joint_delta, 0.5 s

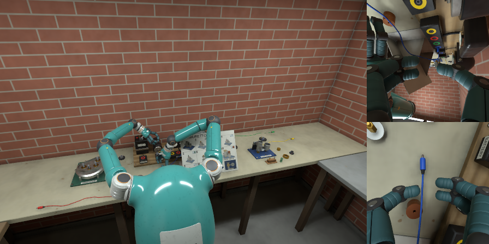R joints 135 55 -108 120 101 -41 63, 422 5 61, 9 36 -93, 90 37 24, 23, tips 0 -20 130, 12 19 131, -12 19 131. L joints 113 49 -80 64 -31 72 13, 571 -8 174, -23 -76 -61, 95 -31 3, 26, tips 0 22 129, 12 -21 131, -12 -21 130. Torso joints 417. Base. Camera -649 119 971, 86 -23 -46, -25 -97 1

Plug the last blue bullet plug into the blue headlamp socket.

R492471497498466521549499t500500500i500500500m500500500 L500500500500500500500501t500500500i500500499m500500500 B500500500
